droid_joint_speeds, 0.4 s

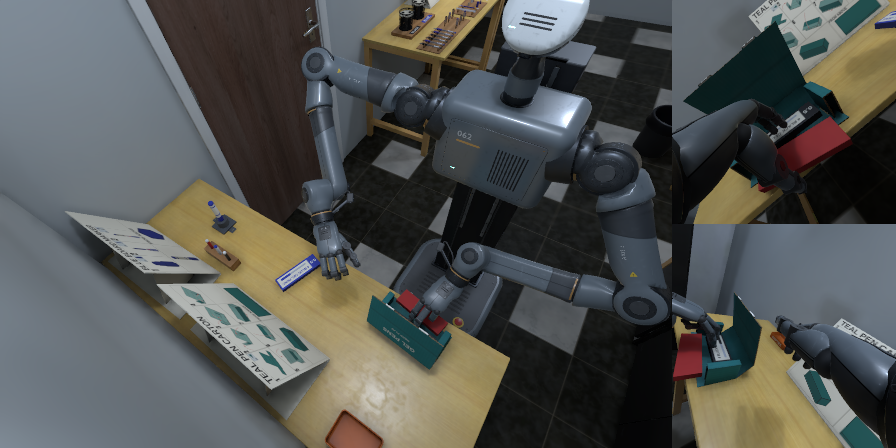R joints 28 102 -67 133 47 5 36, 458 -216 170, 12 37 -92, 75 58 33, 0, tips 67 95 80, 27 81 105, 6 85 111, -16 79 105. L joints 28 47 -89 122 -24 -71 99, 392 20 38, 20 -9 -97, -96 15 -22, 83, tips 17 3 124, 28 -96 125, 6 -97 125, -13 -40 67. Torso joints 666. Base. Camera 784 109 1021, -41 -41 -81, -59 80 -10

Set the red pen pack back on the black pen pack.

[-0.01, 0.00, 0.01, 0.00, 0.00, 0.00, 0.00, 1.00, 0.000, 0.000, 0.000, 0.000, 0.000, 0.000, 0.000, 0.000, 0.000, 0.000, 0.000, 0.000, 0.07, -0.05, 0.08, 0.06, 0.40, -0.08, -0.18, 0.40, 0.000, -0.035, 0.001, -0.003, 0.033, 0.000, 0.000, 0.027, 0.000, 0.000, 0.000, 0.000, 0.000, 0.000, 0.000, 0.000]
